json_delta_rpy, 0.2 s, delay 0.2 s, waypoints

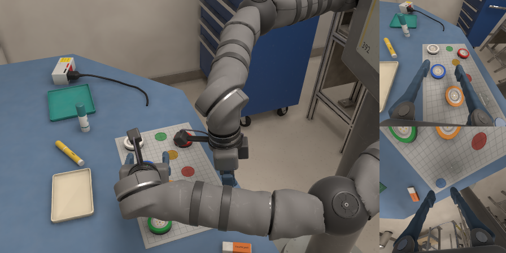R 487 199 63, -13 2 -99, -17 -99 1, 43. L 670 87 70, -2 -86 -51, -100 3 -1, 70. Camera 631 710 692, -8 -76 -64, -99 10 0

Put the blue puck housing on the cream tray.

{"right": {"position": {"x": 2.3, "y": 4.6, "z": -24.8}, "rotation": {"roll": 0.5, "pitch": -0.4, "yaw": 0.2}}, "left": {"position": {"x": 10.4, "y": -14.3, "z": -25.9}, "rotation": {"roll": -1.0, "pitch": 0.6, "yaw": 1.7}}}
